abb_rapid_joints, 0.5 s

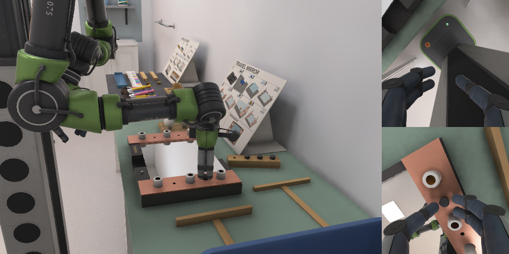R joints 0 -21 113 40 -77 106, 353 -144 69, 3 4 -100, -35 -94 -5, 20, tips 0 -19 145, 12 19 146, -12 19 146. L joints -99 -32 134 24 -72 139, 7 2 151, 4 0 -100, -75 -66 -3, 33, tips 0 25 145, 12 -24 147, -12 -24 146. Torso joints 717. Base. Camera 90 -871 505, 27 89 -37, 96 -28 3
T_ROB_R: MoveAbsJ [-0.5,-21.5,113.2,40.4,-76.6,106.3], vmax, fine, tool0;
T_ROB_R: g_MoveTo 20.5;
T_ROB_R: Set_thumb [0.0,-18.9,144.8];
T_ROB_R: Set_index [11.5,18.6,146.0];
T_ROB_R: Set_middle [-11.5,18.8,146.2];
T_ROB_L: MoveAbsJ [-99.4,-32.0,134.2,23.6,-71.8,138.7], vmax, fine, tool0;
T_ROB_L: g_MoveTo 32.5;
T_ROB_L: Set_thumb [0.0,25.3,145.1];
T_ROB_L: Set_index [11.5,-24.4,146.8];
T_ROB_L: Set_middle [-11.5,-24.2,146.3];
Set_torso [717.2];
Set_base [0.0,0.0,0.0];

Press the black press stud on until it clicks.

T_ROB_R: MoveAbsJ [1.3,-21.0,112.2,38.5,-78.9,105.8], vmax, fine, tool0;
T_ROB_R: g_MoveTo 22.0;
T_ROB_R: Set_thumb [0.0,-20.1,145.4];
T_ROB_R: Set_index [11.5,18.6,147.0];
T_ROB_R: Set_middle [-11.5,18.4,146.1];
T_ROB_L: g_MoveTo 32.2;
T_ROB_L: Set_thumb [0.0,25.4,145.0];
T_ROB_L: Set_index [11.5,-25.0,146.7];
T_ROB_L: Set_middle [-11.5,-24.3,146.3];
